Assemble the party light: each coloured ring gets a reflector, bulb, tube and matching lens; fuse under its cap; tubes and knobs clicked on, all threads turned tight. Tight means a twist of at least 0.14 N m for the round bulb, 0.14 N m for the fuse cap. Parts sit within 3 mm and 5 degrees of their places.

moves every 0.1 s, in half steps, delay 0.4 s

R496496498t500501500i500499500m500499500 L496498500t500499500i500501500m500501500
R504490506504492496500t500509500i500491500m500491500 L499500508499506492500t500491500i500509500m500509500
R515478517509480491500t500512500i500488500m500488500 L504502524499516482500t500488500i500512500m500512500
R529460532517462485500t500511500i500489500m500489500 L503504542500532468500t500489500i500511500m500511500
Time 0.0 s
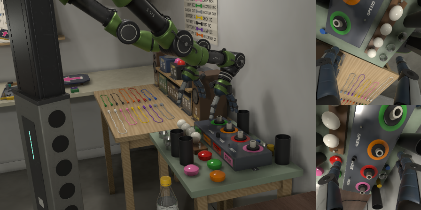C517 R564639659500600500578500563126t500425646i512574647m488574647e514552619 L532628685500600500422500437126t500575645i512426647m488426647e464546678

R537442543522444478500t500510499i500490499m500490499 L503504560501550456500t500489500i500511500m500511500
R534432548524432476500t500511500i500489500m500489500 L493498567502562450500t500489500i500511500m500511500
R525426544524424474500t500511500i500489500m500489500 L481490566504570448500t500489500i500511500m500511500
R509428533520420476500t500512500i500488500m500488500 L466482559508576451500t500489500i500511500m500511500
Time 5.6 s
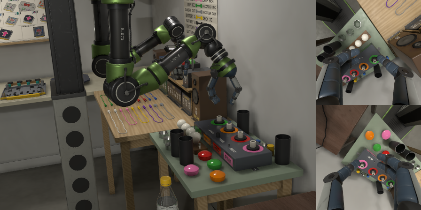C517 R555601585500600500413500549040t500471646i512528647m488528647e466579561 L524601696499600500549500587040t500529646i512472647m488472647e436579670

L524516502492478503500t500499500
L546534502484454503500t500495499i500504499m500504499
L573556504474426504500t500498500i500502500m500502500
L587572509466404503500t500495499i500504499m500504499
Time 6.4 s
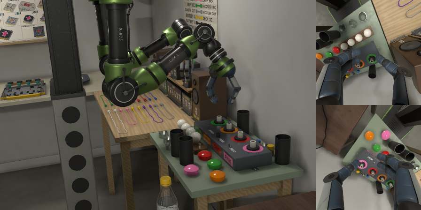C517 R554600585500600500413500549040t500471646i512528647m488528647e466579561 L531607696499599489522510597035t500526645i512474646m488474646e445579671

L556592530481378489500
L546586529485378491500
L538576529490378495500
L534566525490380497500
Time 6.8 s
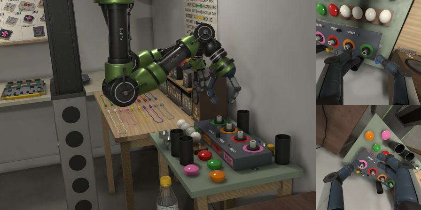C517 R554600585500600500413500549040t500471646i512528647m488528647e466579561 L546622698515596475459529586036t500527645i512474647m488474647e461578675

L532552524488382499500
L528542520488382499500
L525532516486382499500
L525524512484384497500
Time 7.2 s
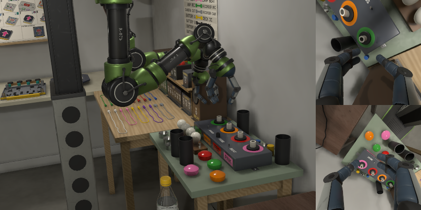C517 R554600585500600500413500549040t500471646i512528647m488528647e466579561 L555637703534593484415538537036t500527645i512474647m488474647e468576679

L525518510484384495500
L525514508484384495500
L525514506483384493500
L525512506483384491500
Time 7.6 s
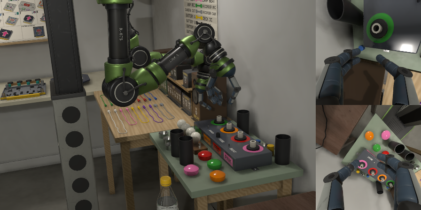C517 R554600585500600500413500549040t500471646i512528647m488528647e466579561 L561644707540592504412539472036t500527645i512474647m488474647e473574681

L527512506483382491500
L527514508483382489500
L527518508483382487500
L527522508483382487500
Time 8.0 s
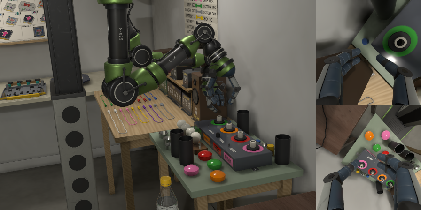C517 R554600585500600500413500549040t500471646i512528647m488528647e466579561 L565647709534592521451536421036t500527645i512474647m488474647e475573682

L527526510483380485500
L529532510481380483500
L529540512478382480500
L527546514476390476500
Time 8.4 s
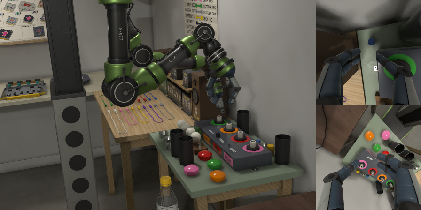C517 R554600585500600500413500549040t500471646i512528647m488528647e466579561 L570650710521593531515529405036t500527645i512474647m488474647e476573682

L523546514478406476500
L517540513482428479500
L511526509491456485500
L502512504497478492500
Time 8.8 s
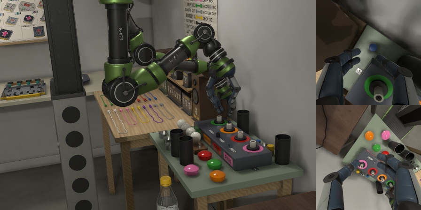C517 R554600585500600500413500549040t500471646i512528647m488528647e466579561 L575656712507595530575515436036t500527645i512474647m488474647e479572682

L498502500500492496500
L498498500
hold
hold
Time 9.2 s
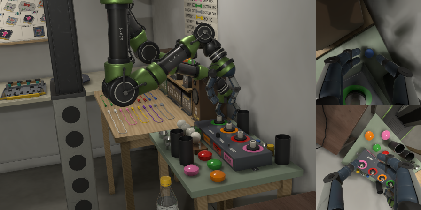C517 R554600585500600500413500549040t500471646i512528647m488528647e466579561 L578663714507597523595501469036t500527645i512474647m488474647e483570683

L504512502
L510526503
L510534503
L504532502
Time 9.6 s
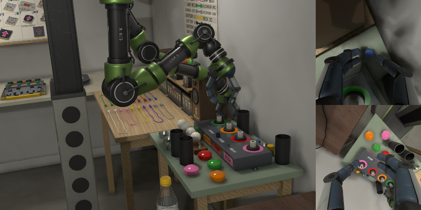C517 R554600585500600500413500549040t500471646i512528647m488528647e466579561 L578663714507597523596500471036t500527645i512474647m488474647e483570683

L500520500
hold
hold
hold
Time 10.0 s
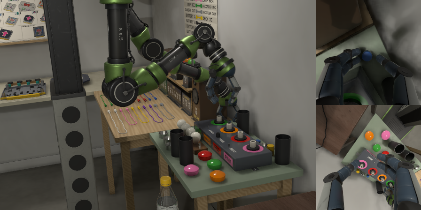C517 R554600585500600500413500549040t500471646i512528647m488528647e466579561 L580667715507597523596500471036t500527645i512474647m488474647e488567685

hold
hold
hold
hold
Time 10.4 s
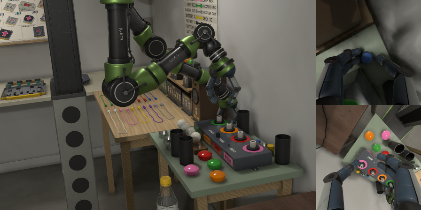C517 R554600585500600500413500549040t500471646i512528647m488528647e466579561 L580669715507597523596500471036t500527645i512474647m488474647e491565686

L496496498
hold
L496496498
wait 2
Lt500497500i500505499m500505499
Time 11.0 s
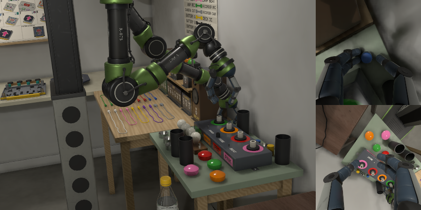C517 R554600585500600500413500549040t500471646i512528647m488528647e466579561 L580669715507597523596500471036t500527645i512474647m488474647e491565686

Lt500496500i500506499m500506499
Li500506500m500506500
Lt500496500i500505500m500505500
Lt500496500i500505500m500505500
Lt500496501i500505500m500505500
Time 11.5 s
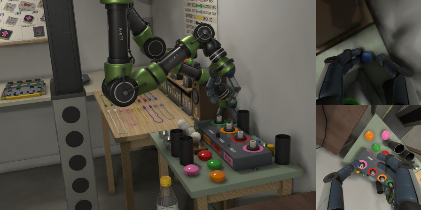C517 R554600585500600500413500549040t500471646i512528647m488528647e466579561 L579669715507597523596500471035t500526645i512475647m488475647e491565686

Lt500496500i500505500m500505500
Lt500501500i500505500m500501500
Lt500497499i500502499m500502499
Lt500494498i500503498m500504498
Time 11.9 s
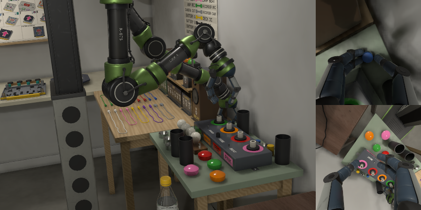C517 R554600585500600500413500549040t500471646i512528647m488528647e466579561 L579669715507597523596500471023t500521645i512481647m488481647e491566686

Lt500491497i500504498m500505498
Lt500493498i500503499m500504499
L498494500i500504499m500505499
L496472498502500500500
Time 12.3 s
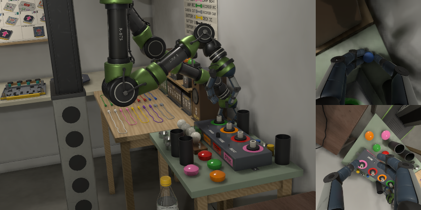C517 R554600585500600500413500549040t500471646i512528647m488528647e466579561 L579669715507597523596500471020t500521646i512485647m488483647e491566686

L490446497504500502500i500505498m500506498
L471420492510502503500
R496498498 L453402484514502505500t500494498
L439400461514500505500t500493498m500506498
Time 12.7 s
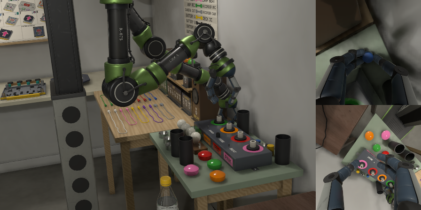C517 R554600585500600500413500549040t500471646i512528647m488528647e466579561 L579669715507597523596500471018t500519645i512484647m488483647e490566686

L439408433t500492497i500506498m500507497
L443428406502500500500
L449450386494502498500m500507498
L444472376490506497500
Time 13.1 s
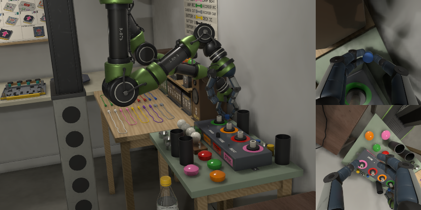C517 R554600585500600500413500549040t500471646i512528647m488528647e466579561 L576658714506596527595502470018t500519645i512484646m488484647e478572681

L434488375490510499500
L425506381492514499500
L419520392494516500500
L427528411494514500500
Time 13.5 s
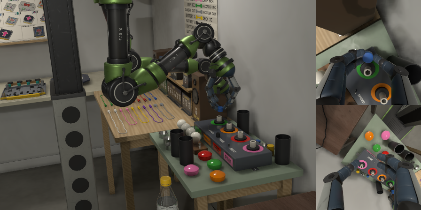C517 R553600585500600500413500549040t500471646i512528647m488528647e466579561 L567645700506595529595503470017t500519645i512484646m488484646e462577674

L445528434496512500500
L467520458
hold
hold
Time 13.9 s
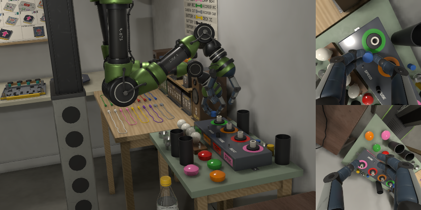C517 R554600585500600500413500549040t500471646i512528647m488528647e466579561 L555645680509597525593501463017t500519645i512484646m488484647e448579671

L496500498498500500500
hold
hold
hold
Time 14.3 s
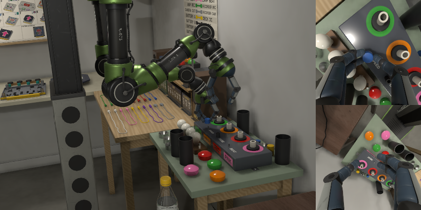C517 R554600585500600500413500549040t500471646i512528647m488528647e466579561 L548648671510597523591500459017t500519645i512484646m488484647e442579671

hold
hold
hold
hold
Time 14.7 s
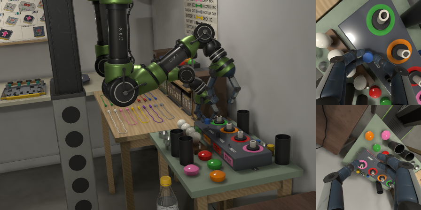C517 R554600585500600500413500549040t500471646i512528647m488528647e466579561 L548649671510597522591500459017t500519645i512484646m488484647e441579671

hold
L500500500
L502502502
L504506502
L506508502
L506510502
L504510502
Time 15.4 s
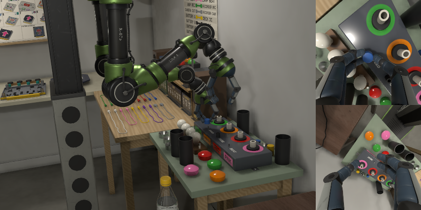C517 R554600585500600500413500549040t500471646i512528647m488528647e466579561 L548649671510597522591500459017t500519645i512484646m488484647e442579671

L500512502
L498512500
L498512500
L498512500
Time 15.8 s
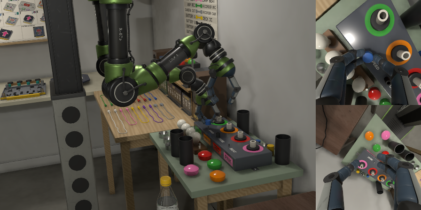C517 R554600585500600500413500549040t500471646i512528647m488528647e466579561 L549650671510597522591500459017t500519645i512484646m488484647e443579671

L498512500
L498512500
L498510498
Lt500493498m500508497
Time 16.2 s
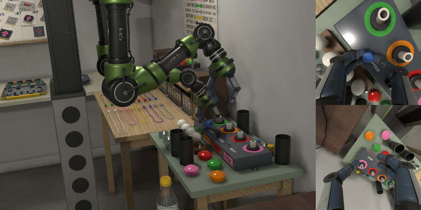C517 R554600585500600500413500549040t500471646i512528647m488528647e466579561 L549653671510597522591500459017t500518645i512484646m488484647e444579671

hold
L498500500
L498500500
hold
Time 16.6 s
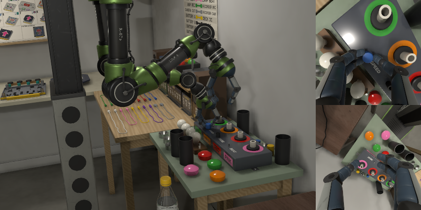C517 R554600585500600500413500549040t500471646i512528647m488528647e466579561 L549655671510597522591500459017t500518645i512484646m488484647e444579671

hold
hold
L498504500t500490497i500508498m500510497
L498510500t500482493i500514495m500515494
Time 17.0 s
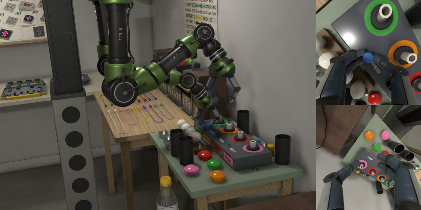C517 R554600585500600500413500549040t500471646i512528647m488528647e466579561 L549655671510597522591500459017t500519645i512484646m488484646e444579671

L498516500t500477489i500518492m500520491
L498518498t500477489
L496520498i500518493m500521491
L496522500
Li500518493m500520493
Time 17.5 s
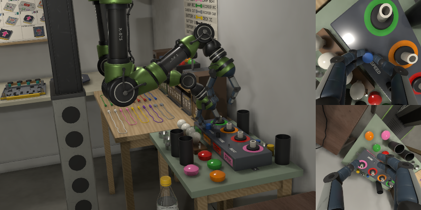C517 R554600585500600500413500549040t500471646i512528647m488528647e466579561 L549655671510597522591500459016t500518645i512485646m488484646e444579671

hold
L496512498
L496502498
L496498498
L496494498
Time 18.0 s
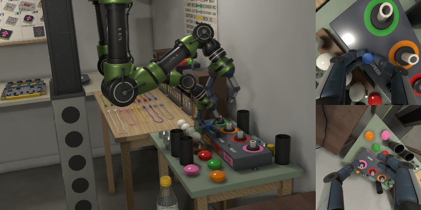C517 R553600585500600500413500549040t500471646i512528647m488528647e466579561 L550656672510597522591500459015t500517644i512485646m488484646e445579671

L496494498
L496494498
hold
hold
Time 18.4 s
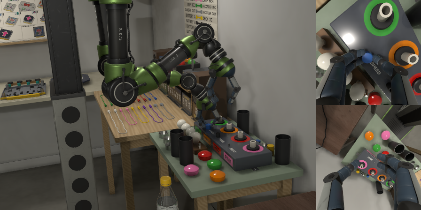C517 R554600585500600500413500549040t500471646i512528647m488528647e466579561 L550656672510597522591500459015t500517644i512485646m488484646e445579671

hold
L498498500
hold
hold
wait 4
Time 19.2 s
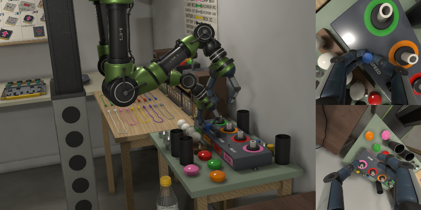C517 R554600585500600500413500549040t500471646i512528647m488528647e466579561 L549656672510597522591500459015t500517644i512485646m488484647e444579671

hold
Lm500519492
Lt500489496i500509497m500510497
Lt500501500i500500501m500500501
Lt500502500i500498500m500498500
L498500500t500502500i500497500m500497500
Lt500503499i500496499m500496499
Lt500509500i500489500m500489500
Lt500518501i500482500m500483500
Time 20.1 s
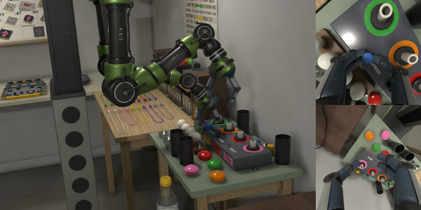C517 R554600585500600500413500549040t500471646i512528647m488528647e466579561 L549655672510597522591500459017t500518644i512485647m488483647e444579671

Lt500515501i500484500m500485500
Li500489500
hold
hold
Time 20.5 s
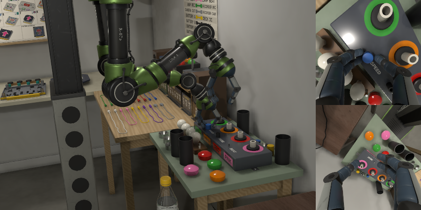C517 R554600585500600500413500549040t500471646i512528647m488528647e466579561 L549656672510597522591500459031t500525644i512477646m488476647e444579671

hold
L498484498
L496462498
L476446500496502502500
L446442504490504505500
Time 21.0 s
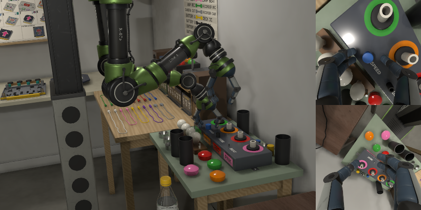C517 R554600585500600500413500549040t500471646i512528647m488528647e466579561 L549656672510597522591500459056t500538645i512464647m488464647e444579671

L408456509485508507500
L375478512479510510500
L356502509477508510500
L350520504477506510500
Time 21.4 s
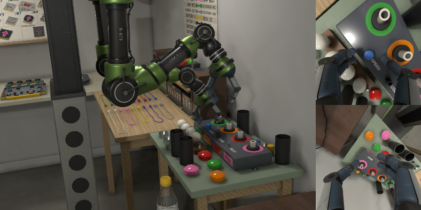C517 R554600585500600500413500549040t500471646i512528647m488528647e466579561 L548650671509597521591500458057t500538645i512463647m488464647e442579671

L357544495481502508500
L371566488485498507500
L394576484490494507500
L423572484
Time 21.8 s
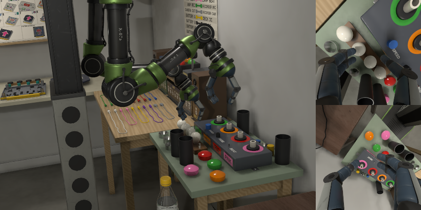C517 R553600585500600500413500549040t500471646i512528647m488528647e466579561 L527647673505599509589500454057t500538645i512463647m488464647e426578670

L453552490498494504500
L475530494500496502500
hold
hold
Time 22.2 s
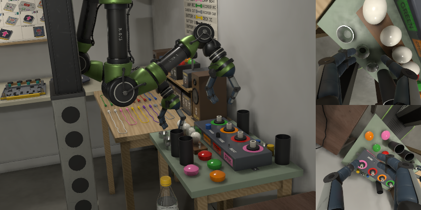C517 R553600585500600500413500549040t500471646i512528647m488528647e466579561 L507657671501600500589499455057t500538645i512463647m488464647e411573665

L498500500
hold
L498502500
L500516500
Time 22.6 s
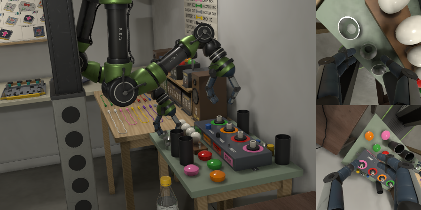C517 R554600585500600500413500549040t500471646i512528647m488528647e466579561 L502662670500600500590500457057t500538645i512463647m488464647e408572665

L502530502
L500538502
L500536502
L498524500
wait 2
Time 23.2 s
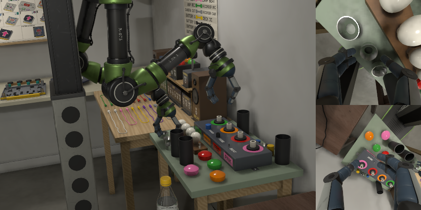C517 R553600585500600500413500549040t500471646i512528647m488528647e466579561 L502665670500600500590500457057t500538645i512463647m488464647e409573665

hold
hold
L500500500
Lt500495500i500505500m500505500
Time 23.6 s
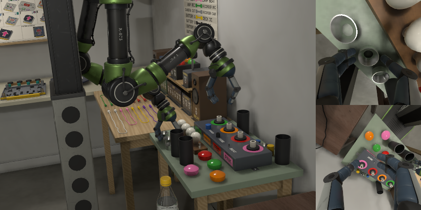C517 R554600585500600500413500549040t500471646i512528647m488528647e466579561 L502669670500600500590500457057t500538645i512463647m488464647e411574666

hold
Lt500495500i500505500m500505500
Lt500495500i500505500m500505500
Lt500495500i500505500m500505500
Lt500495500i500505500m500506500
Lt500501500i500501500m500506500
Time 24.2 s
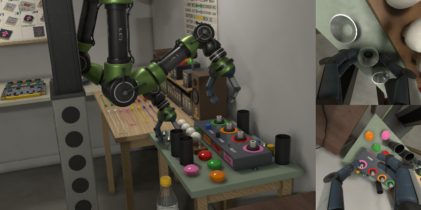C517 R554600585500600500413500549040t500471646i512528647m488528647e466579561 L503670670500600500590500457051t500534645i512466647m488467647e411574666

Lt500499500m500501500
Lt500496499i500503499m500502499
Lt500491498i500506498m500504498
L500492500t500490497i500507498m500506498
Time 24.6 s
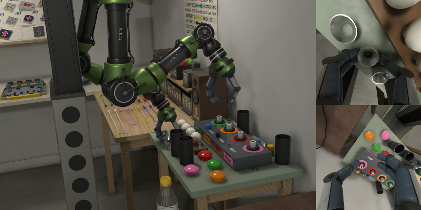C517 R554600585500600500413500549040t500471646i512528647m488528647e466579561 L503670670500600500590500457041t500530645i512470647m488472647e411574666

L504466500498502500500t500491498
L514434497496504498500i500507499m500506499
L538402495492508497500
L565388491490510497500
L601398488
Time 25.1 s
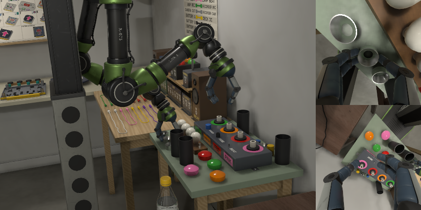C517 R554600585500600500413500549040t500471646i512528647m488528647e466579561 L503669670500600500590500457040t500529645i512471646m488473646e411574666

L627422486496504498500
L647454483502500500500
L657476482504498502500
L659486482504498502500
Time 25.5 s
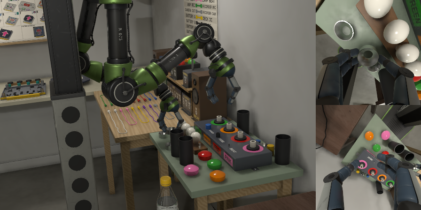C517 R553600585500600500413500549040t500471646i512528647m488528647e466579561 L508656670501600496588497453040t500529645i512471647m488473647e411574665

L661486484504498500500
L659488486504500500500
L651492486504500500500
L628500490
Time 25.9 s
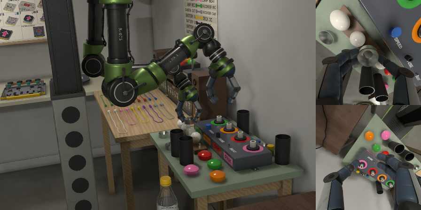C517 R554600585500600500413500549040t500471646i512528647m488528647e466579561 L531646667501600496588497452040t500529645i512471647m488473647e430578670

L596506493502500500500
L556506496502500500500
hold
hold
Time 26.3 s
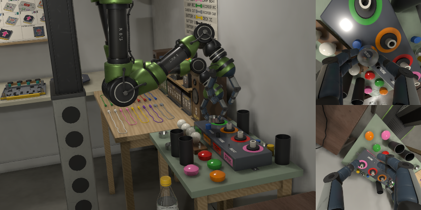C517 R554600585500600500413500549040t500471646i512528647m488528647e466579561 L558645665500600499588499453040t500529645i512471647m488473647e457578671

hold
hold
hold
hold
